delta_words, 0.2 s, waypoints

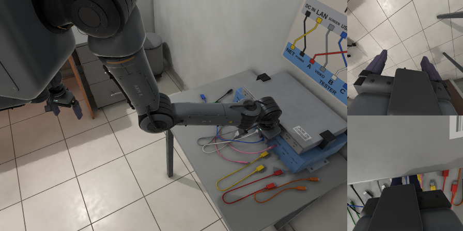R 365 772 531, 29 95 14, 44 0 -90, 23. L -444 784 660, 0 100 0, 98 0 -19, 94. Base. Camera 1604, 1 77 64, 100 -1 0

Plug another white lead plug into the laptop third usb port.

R left 3 up 13 near 1 L right 0
